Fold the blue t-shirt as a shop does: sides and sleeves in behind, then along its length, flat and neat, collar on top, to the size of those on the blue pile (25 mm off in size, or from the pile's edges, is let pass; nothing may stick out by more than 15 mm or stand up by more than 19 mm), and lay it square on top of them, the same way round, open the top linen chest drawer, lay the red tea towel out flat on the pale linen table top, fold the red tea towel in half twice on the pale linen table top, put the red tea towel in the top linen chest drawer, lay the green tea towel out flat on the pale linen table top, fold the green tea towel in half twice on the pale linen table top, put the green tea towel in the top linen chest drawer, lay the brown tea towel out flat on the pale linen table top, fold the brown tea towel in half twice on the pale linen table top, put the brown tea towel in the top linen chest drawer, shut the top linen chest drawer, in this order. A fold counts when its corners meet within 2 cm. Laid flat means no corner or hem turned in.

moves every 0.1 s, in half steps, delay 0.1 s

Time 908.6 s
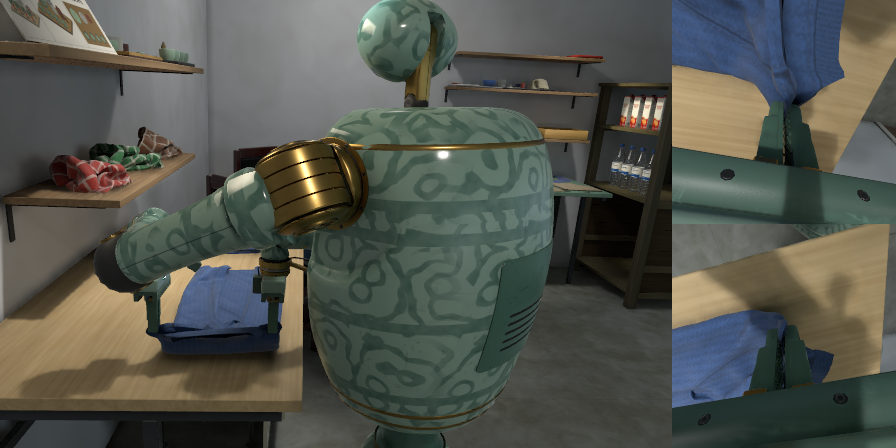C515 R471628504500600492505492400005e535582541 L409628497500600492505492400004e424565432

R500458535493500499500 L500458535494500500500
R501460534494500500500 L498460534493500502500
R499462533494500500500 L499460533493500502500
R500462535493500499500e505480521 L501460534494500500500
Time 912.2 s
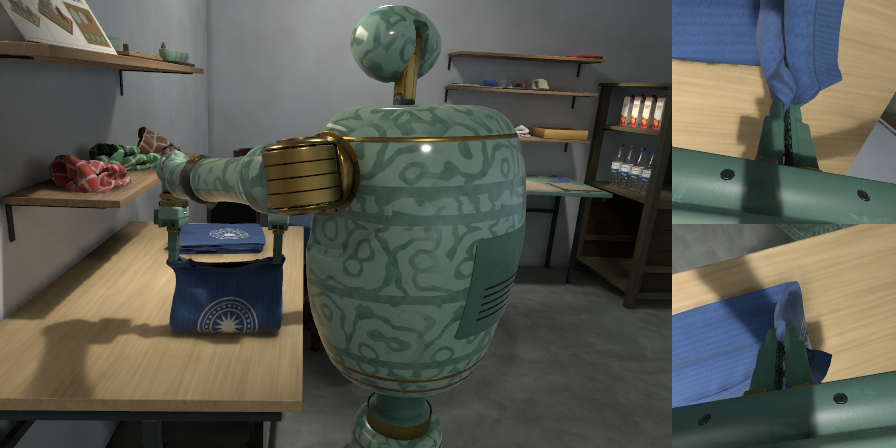C515 R468607550501598479505479402005e535569583 L405607544501598479505479402004e438545493

B525476500
B526475500
B526475501
B525476501
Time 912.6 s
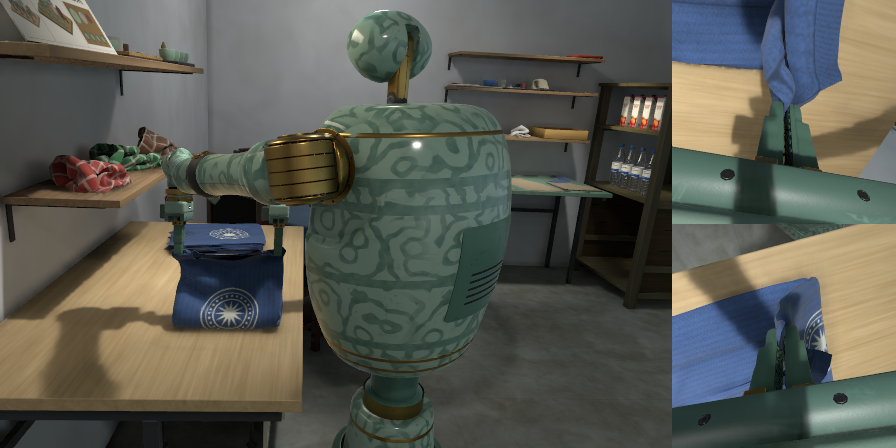C515 R467607565501598479505479402005e534569598 L404607559501598479505479402004e437545508

B525476500
B525476500
B524477500
B524477500
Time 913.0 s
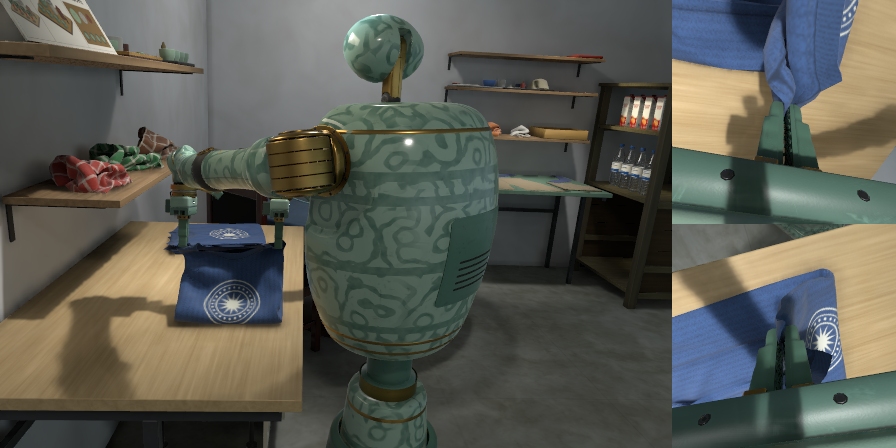C515 R466607580501598480506479402005e533569613 L403607573501598479505479402004e436545523

B522478500
B520480501
B520482501
B518483500
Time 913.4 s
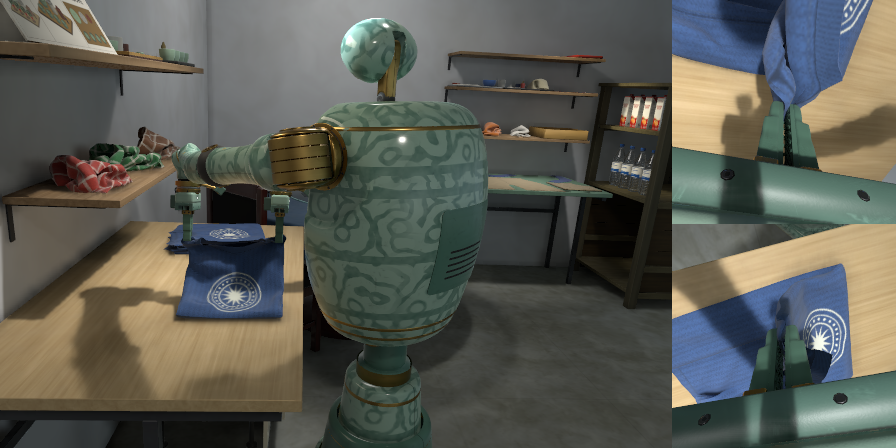C515 R465607592501598479506479402005e531569625 L402607586501598479505479402004e435545535

B516485500
L501498499500500500495 B514487500
B512489500
B509490500
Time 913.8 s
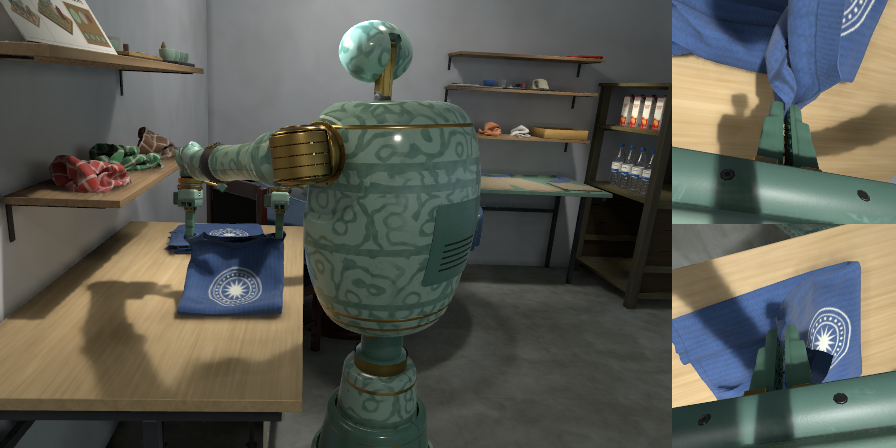C515 R464607601501598479506479402005e531569634 L401607595501598479505479402003e434545543

B507493500
B505495500
hold
hold
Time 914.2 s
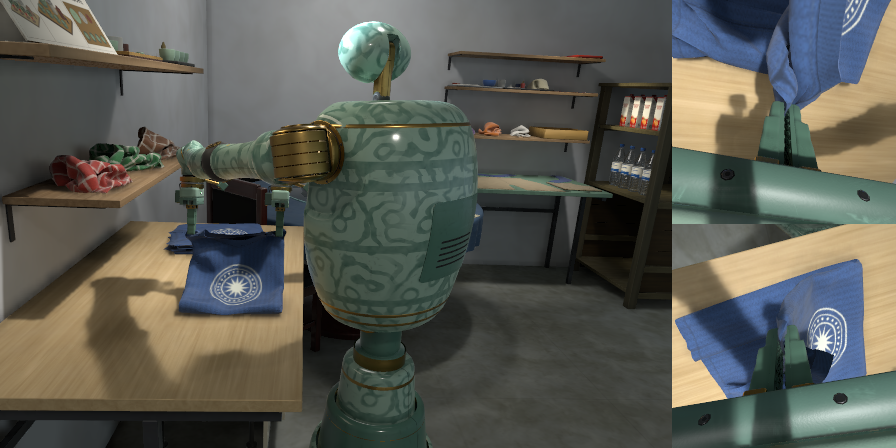C515 R464607605501598479506479402005e531569637 L401607599501598479505479402003e434545546

hold
hold
hold
hold
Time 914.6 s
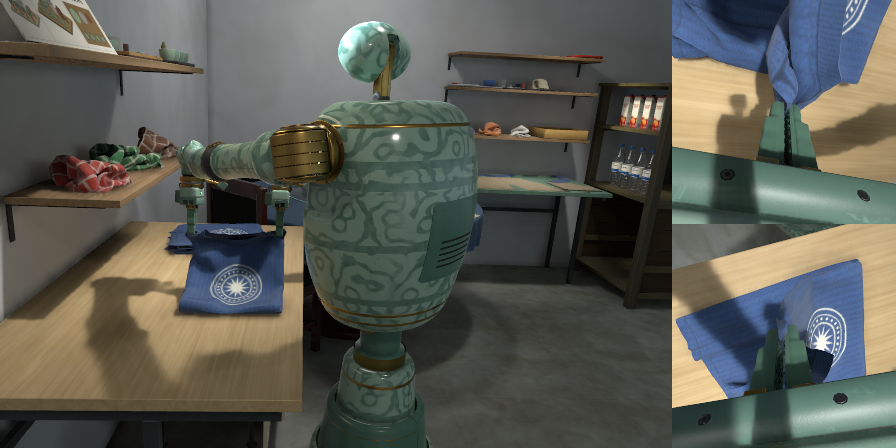C515 R464607605501598479506479402005e531569637 L401607598501598479505479402003e434545546

R501498496 L501498496 B501499500
L500498494
R500500494 L498500493 B502498500
R501500490 L501500490 B503497500
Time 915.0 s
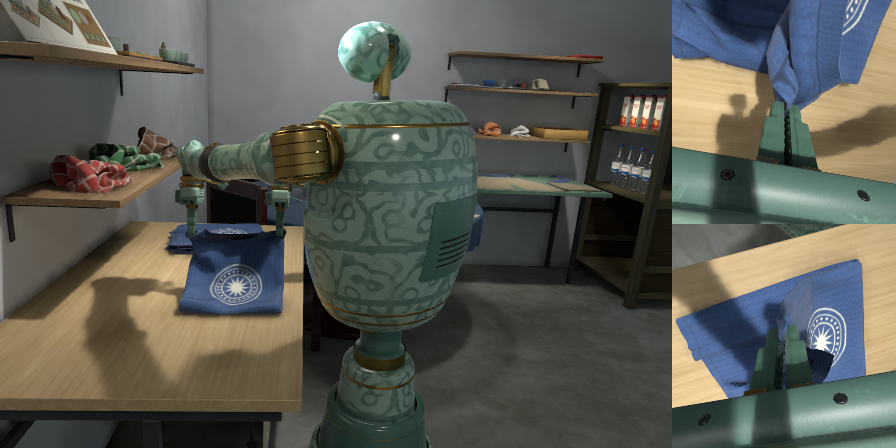C515 R464607605501598480506479402005e530569637 L401607598501598480505479402003e432546545

R501500487 L503500489 B504496500
R501498487 L501500487 B504495500
R501498484 L501498484 B505495500
R502498483 L501498482 B506494500
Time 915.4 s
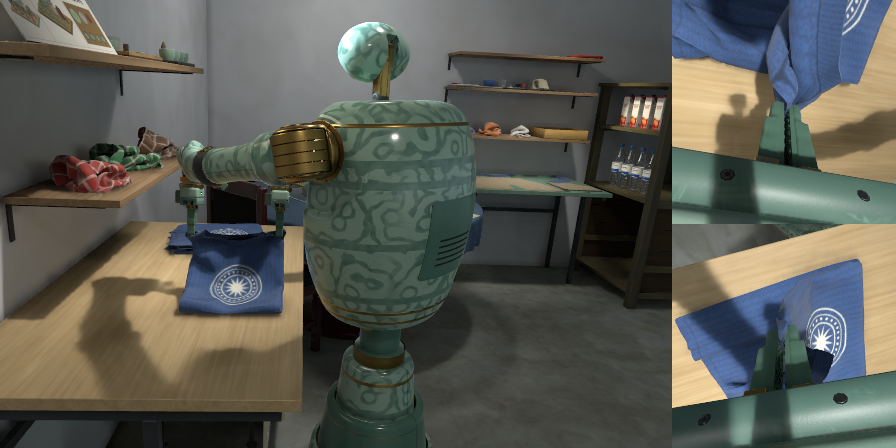C515 R464607605501598480506480402005e529569640 L401607598501598480506480402003e428549543

R502500480 L499500477 B507493499
R501500479 L499500477 B507492499
R502498477 L502498477 B508492500
R502498474 L502498474 B508491500
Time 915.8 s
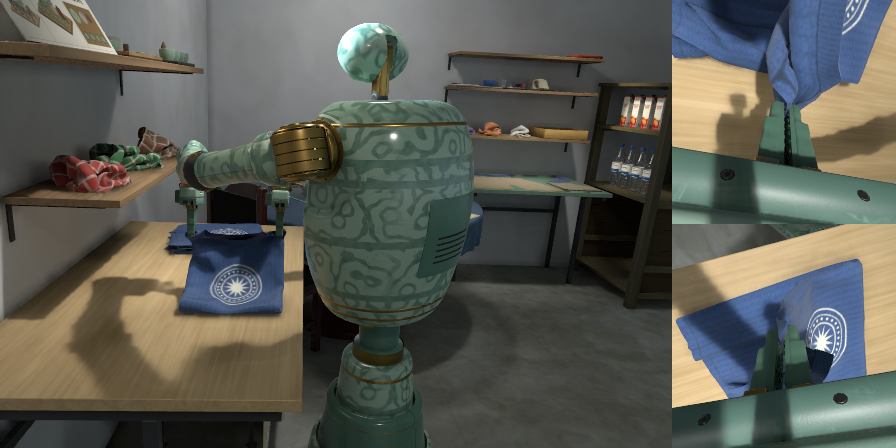C515 R464607605501598480505480402005e528570643 L401607599501598480505480402003e423551541

R502498472 L499498472 B509491500
R502500472 L499500472 B509490499
R502500472 L501500470 B510489499
R502500469 L502500469 B511489500
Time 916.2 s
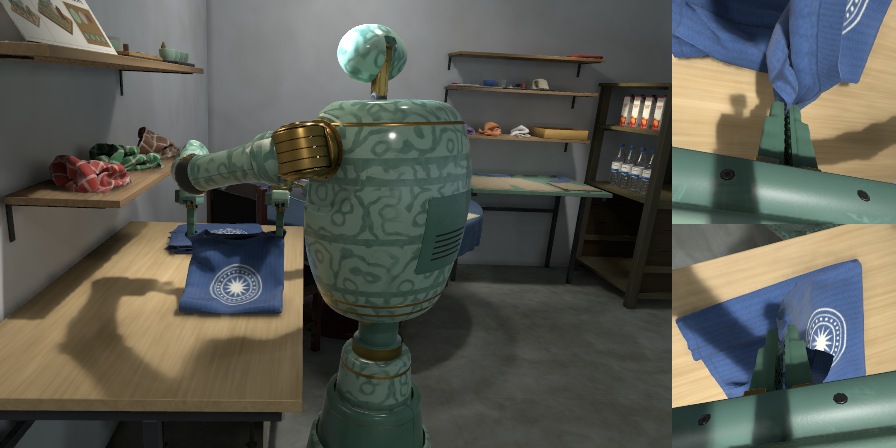C515 R464607605501598480505480402005e527570648 L401607598501598480505480402003e419553540

R502498469 L502498469 B511489500
R501498467e488508486 L499500466 B511488499
R501498467 L500500465 B511488499
R502498466 L502498466 B512488500
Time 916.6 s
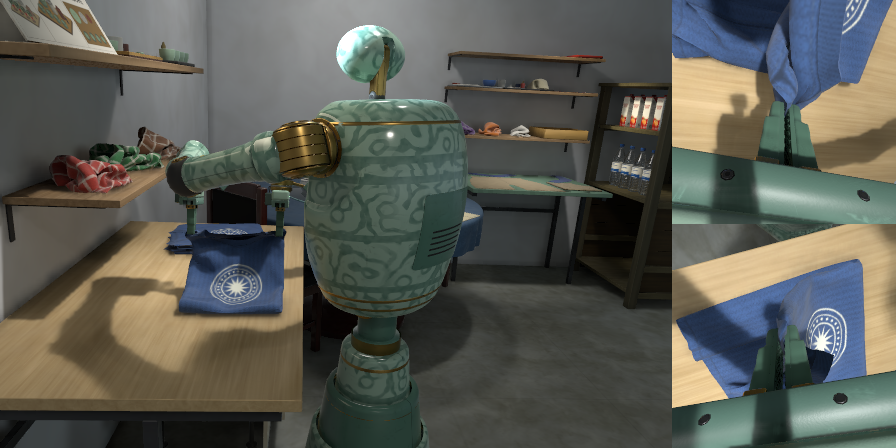C515 R464607605501598480505480402005e524571652 L401607599501598480505480402003e415554539

R502498466 L500498465 B512488500
R502500463499498499500 L500500465 B512488499
R503500462 L500500465 B512487499
R503498465 L500498465 B512487500
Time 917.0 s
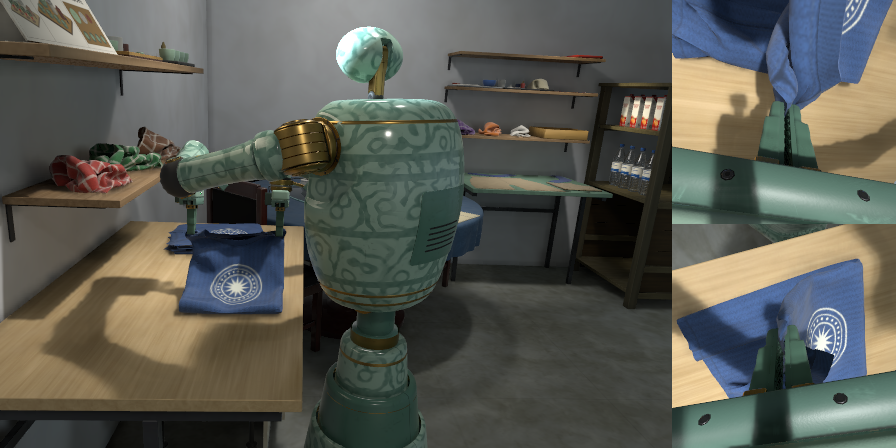C515 R464607605501598480506480402005e521571657 L401607599501598480505480402003e411554539

R502498466 L500498465 B512487500
R500500465 L500500465 B512487499
R500500465 L500500465500498500500 B512488499
R502498466 L500498465 B512488500
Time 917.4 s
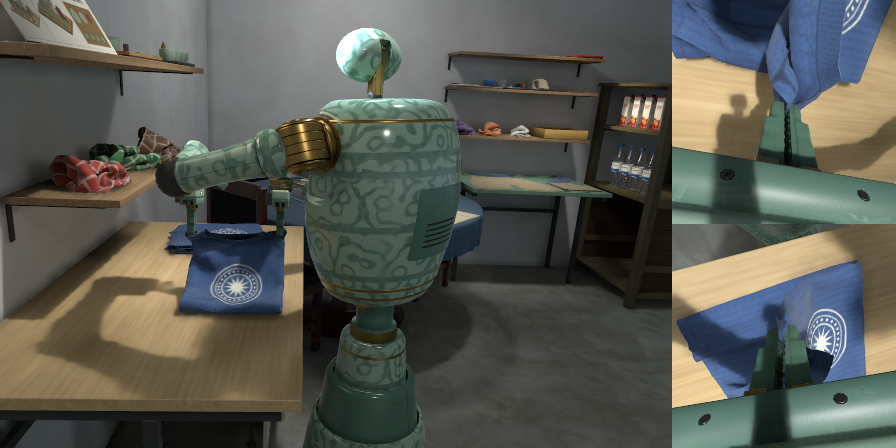C515 R464607605501598480506480402005e517571661 L401607599501598480505480402003e409554538

R502498466 L500498465 B512487500
R503498467e488508481 L502500466 B511488499
R503498467 L502500469 B511489499
R502498466 L501498467 B511489500
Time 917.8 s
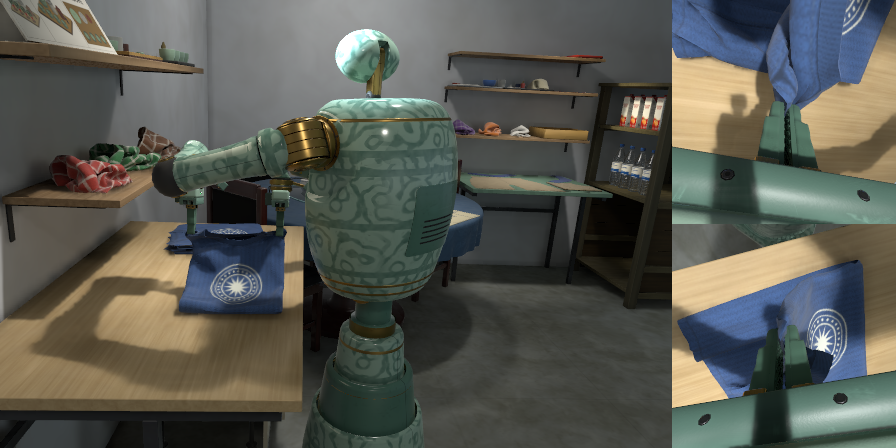C515 R464607606501598479505479402005e514572664 L401607599501598480505480402003e408554538

R501500470 L499498469 B510489500
R502500472 L501500470 B510489499
R504500473 L502500474 B509490499
R502498474 L502498474 B508491500
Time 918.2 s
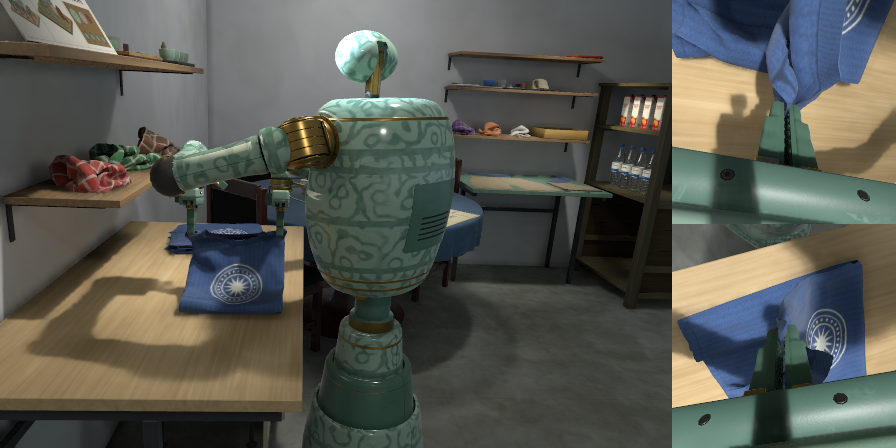C515 R464607606501598480505480402005e512572667 L401607599501598480505480402003e407554539

R501498476 L501498473 B508492500
R501498476 L499500475 B508492500
R501500479 L499500480 B507492500
R502500483 L500498483 B506493500
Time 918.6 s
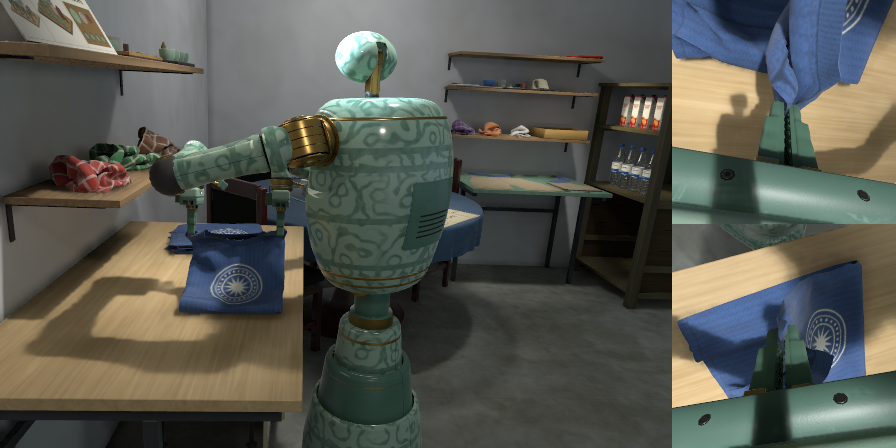C515 R464607605501598480505480402005e509572669 L401607599501598480505480402003e407553538

R504498484 L501498484 B506494499
R501498484 L501498484 B505495499
R500500489 L501500487 B504496500
R501500490 L501500490 B504496500
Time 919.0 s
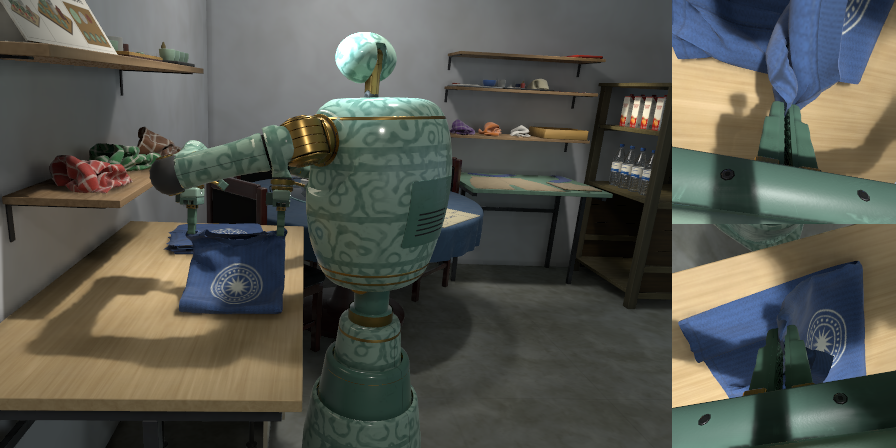C515 R464607606501598480505480402005e508572671 L401607599501598480505480402003e407553539

R501498490 L500498492 B503497500
R501498493 L500498494 B502498500
hold
hold
